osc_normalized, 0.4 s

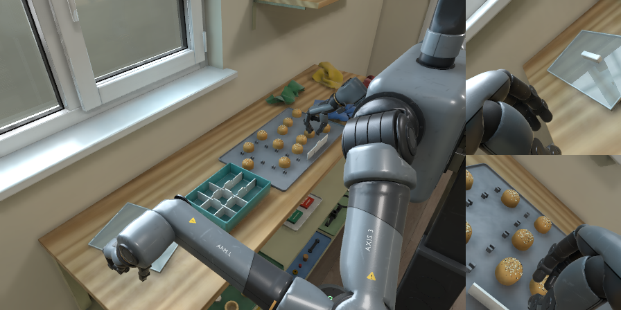R 419 -312 105, 1 1 -100, 99 11 1, 14, tips 17 32 123, 25 62 125, 6 62 124, -13 40 67. L 399 540 168, 0 0 -100, -100 0 0, 29, tips 17 -24 123, 26 -70 125, 6 -70 124, -13 -40 67. Base. Camera -57 740 801, 52 -62 -59, -77 -64 -1

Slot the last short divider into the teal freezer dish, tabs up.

[-0.078, -0.092, -0.089, -0.015, 0.012, -0.124, 0.71, 0.000, 0.000, 0.000, 0.000, 0.000, 0.000, 0.000, 0.000, 0.000, 0.000, 0.000, 0.000, 0.000, 0.000, 0.000, 0.000, 0.000, 0.000, 0.39, 0.000, 0.000, 0.000, 0.000, 0.000, 0.000, 0.000, 0.000, 0.000, 0.000, 0.000, 0.000, 0.000, 0.000, 0.000]
